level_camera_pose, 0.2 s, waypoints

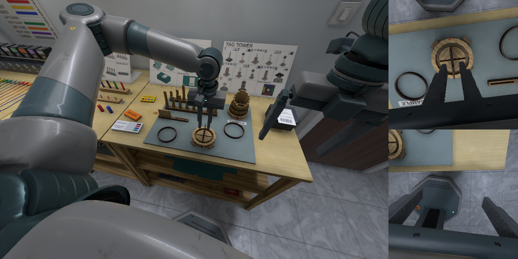R 249 276 192, 0 100 0, 93 0 -38, 128. L 43 418 381, 0 100 0, -98 0 19, 26. Base. Camera 520, 0 76 65, 100 0 0
R562569298500600500593500462128 L511605345500600500402500519026 B500500500

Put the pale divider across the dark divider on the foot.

L501604352500600500401500487025
